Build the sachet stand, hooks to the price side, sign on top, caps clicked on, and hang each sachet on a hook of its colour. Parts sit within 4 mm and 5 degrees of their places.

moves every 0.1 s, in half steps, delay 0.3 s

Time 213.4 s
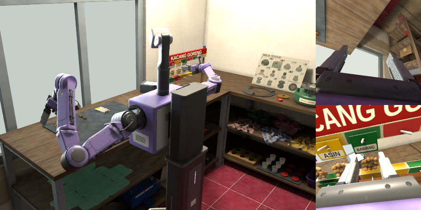C522 R554656839431516570571500570047e592653717 L378652576453587517465500406094e423664510

hold
hold
hold
R510496489
R528492470
R541488445494500500500
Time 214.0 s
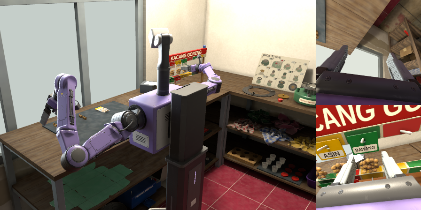C522 R554656839431516570571500570061e592653717 L378652576453587517465500406094e423664510

R542484419485504495500
R527486406474508491500
R508492401464512487500e563494420
R490498403457514484500e552470433
R479504405453516483500e541462440
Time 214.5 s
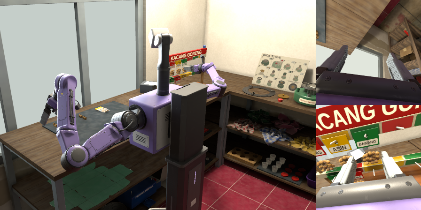C522 R560655828432522570572503569061e601657707 L378652576453587517465500406094e423664510

R474508406453516483500e532458452
R473508403453516483500
R476510402451516482500
R474510401451514482500
R474510401451514482500
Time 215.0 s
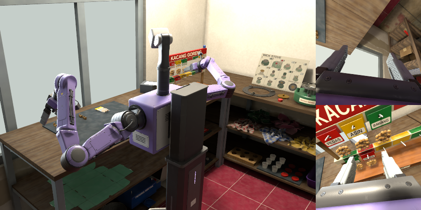C522 R558655809444549566580514558061e610651695 L378652576453587517465500406094e423664510

R474510401451514482500e504454484
R476510400451516482500
R474510399451516482500
R475508398451516482500
R475508398451514482500
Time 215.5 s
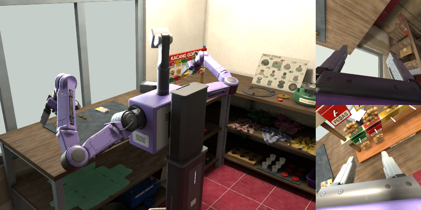C522 R553657790457574551588521543061e612643690 L378652576453587517465500406094e423664510

R477506405455514484500e490460503
R480506419460512486500e490464505
R485504441471508492500
R491502465481504495500
R495502485
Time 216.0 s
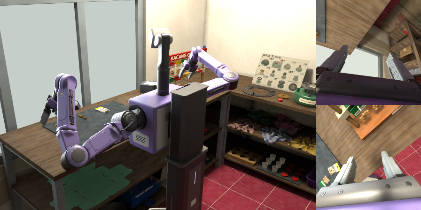C522 R548658769472592528594521526061e611635689 L378652576453587517465500406094e423664510

R498502495496500499500
hold
hold
hold
B500500505
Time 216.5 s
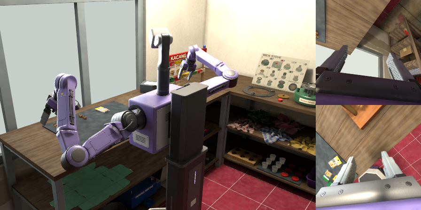C522 R547659766474594523595521524061e610633690 L378652576453587517465500406094e423664510

B500500514
B500500526
R498498499 L499500497 B500500536
R496498500 B500500546
B500500555
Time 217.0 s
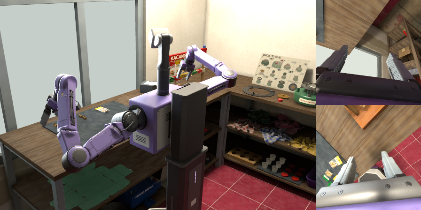C522 R542659767473594522594521527061e607633693 L379652571453587516469500405094e426664507

L501500498 B500500563
B500500570
R498500499 B500500576
L501500498 B500500581
B500500584
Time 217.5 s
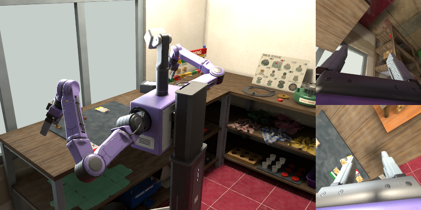C522 R509658768469594516587521545061e587633709 L388652544450587506488500401094e446664490

L501500498 B500500586
B500500587
B500500586
B500500584
B500500581
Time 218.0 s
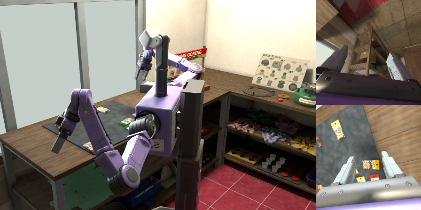C522 R456658756466594506568521570061e553633724 L414652505451587490520500402094e482664474

B500500577
B500500571
B500500563
B500500555
B500500546
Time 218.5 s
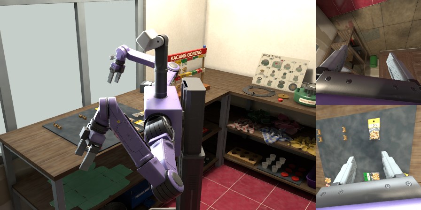C522 R420658736466594497549521585061e518633729 L441652482455587478543500410094e519664469

R501500502 L498500501 B500500536
R503500501 B500500526
R503500503 B500500515
R503500503 L497498503
hold
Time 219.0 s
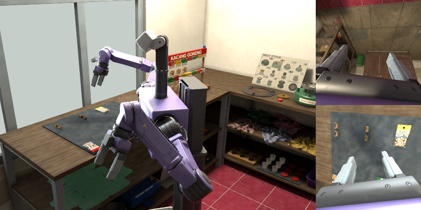C522 R401658719466594492535521591061e499633727 L460652472459587472557500418094e539664470

hold
L500500500
hold
hold
R507514504495506495500 L500500500
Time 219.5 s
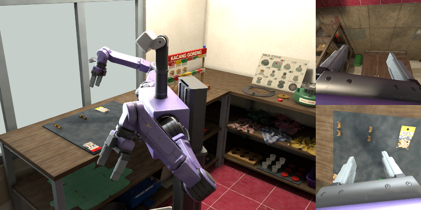C522 R400658719466594491534521592061e498633727 L461652471459587471558500418094e540663470

R513528509489510489500
R523546515481518482500
R527558518477522475500
R533570516474522472500
R533578514475522467511
R526592514477520467500e484498502
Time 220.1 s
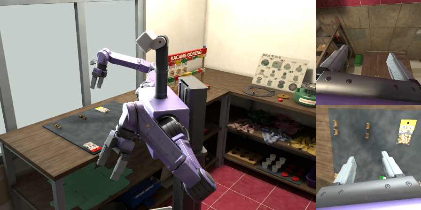C522 R403664721473595486543525587061e499634727 L461652471459587471557500418094e540664470

R513602517479520468500
R484602533481522476500
R458594551481524482500
R443582573479522485500
R445572589481518482500
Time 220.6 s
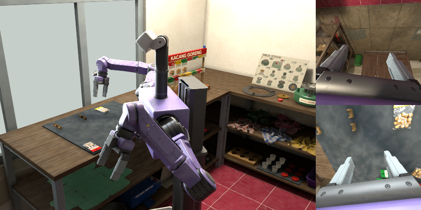C522 R407682724490596473561527575072e495635728 L461652471459587471557500418094e540664470

R469556595489508474500
R497542590497496466500
R523526572504486462500
R538516556509480463500
R544518540511480464500
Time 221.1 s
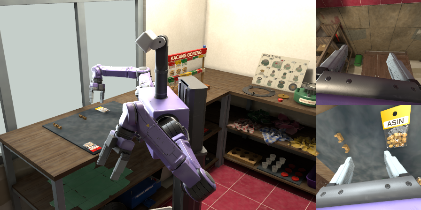C522 R399697742505593463572523566072e476642729 L461652471459587471557500418094e540664470

R544528532512480466500
R533542522510484475500
R520552513508488483500
R510542506504494493500
hold
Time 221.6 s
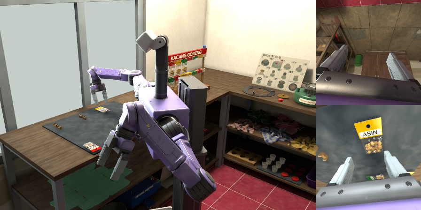C522 R407701749529591470566504575072e465647727 L461652471459587471558500418094e540664470

hold
hold
hold
hold
hold
R499512502
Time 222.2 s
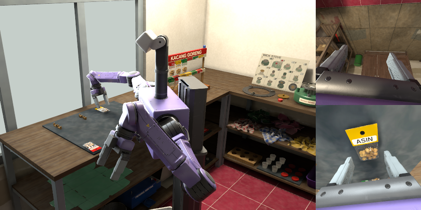C522 R408707750532591473564500577072e464648727 L461652471459587471558500418094e540664470

R497526503
R497536503
R499536502
R498526501
hold
R500504500
R500500500500500500473
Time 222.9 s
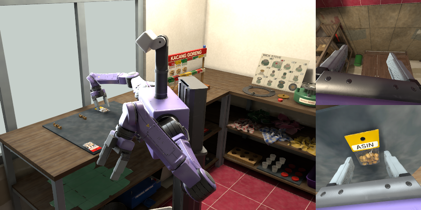C522 R407712750532591473564500577072e463650726 L461652471459587471558500418094e540664470

hold
hold
hold
R500496500500500500494
R502474499
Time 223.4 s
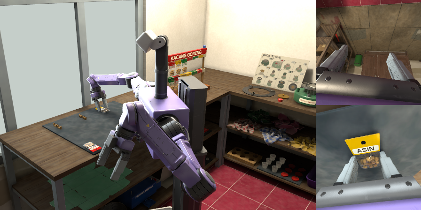C522 R407713750532591473564500577050e463650726 L461652471459587471558500418094e540664470

R501448496502498501500
R503418481504496507500
R504402462506494515500e565442512
R509398440511492524500e590430513
R512404422513490532500e604434510
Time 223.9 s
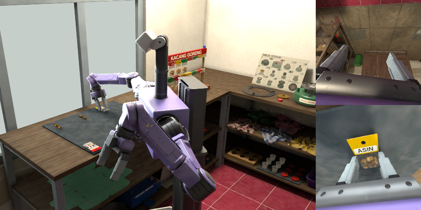C522 R407709750532591473564500577047e465648727 L461652471459587471558500418094e540664470

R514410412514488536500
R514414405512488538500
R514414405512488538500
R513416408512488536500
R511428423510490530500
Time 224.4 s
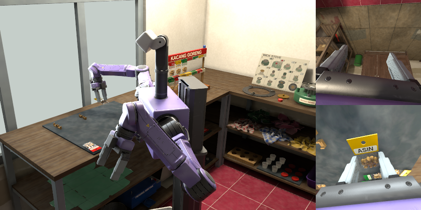C522 R409689738516597483558504581047e484636729 L461652471459587471558500418094e540664470

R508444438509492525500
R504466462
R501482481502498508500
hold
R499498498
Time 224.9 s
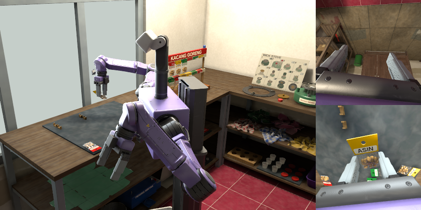C522 R411674721494600493550510586047e497636728 L461652471459587471558500418094e540663470

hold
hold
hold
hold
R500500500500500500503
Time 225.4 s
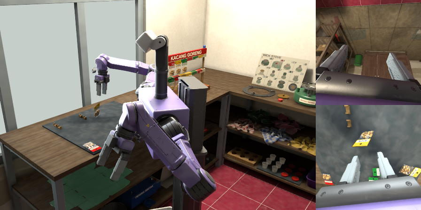C522 R411673720493599492550510586043e497636728 L461652471459587471558500418094e540664470

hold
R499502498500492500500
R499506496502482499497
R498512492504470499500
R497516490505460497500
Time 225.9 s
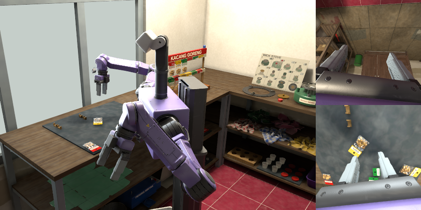C522 R411673720493599492550510586046e497636728 L461652471459587471558500418094e540664470

R497518488505454497500
R497520488505452497500
R497520488505452497500
R497520490505452497500
R497518490505450497500
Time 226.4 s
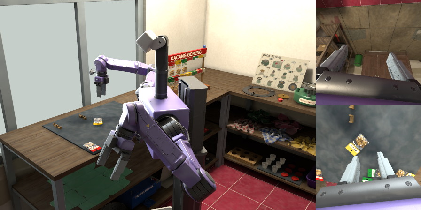C522 R411676719496600494529507595043e495636728 L461652471459587471558500418094e540664470

R497518490506450498509
R497518490504450499500e491490498
R497520490504452499511
R497520488505452497500
R497520488505452497511
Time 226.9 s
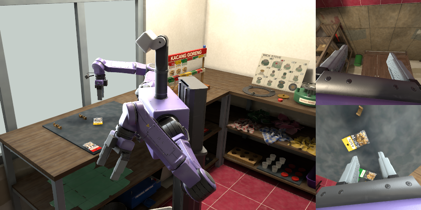C522 R410680716500600497492503600052e493635728 L461652471459587471558500418094e540664470

R495518489505452497500
R496518491505452497500
R497518490505452497500
R497518490506450498500
R495520489506450498500
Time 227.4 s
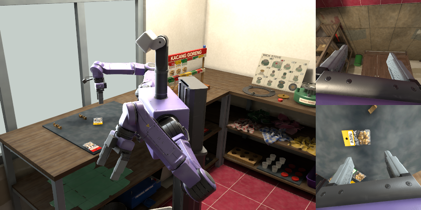C522 R409684714502600500463500593074e491634728 L461652471459587471558500418094e540664470

R495520489506452498500e491492498
R495520489505452497500
R496518491505452497500
R496518491505452497500
R496518491503452497500
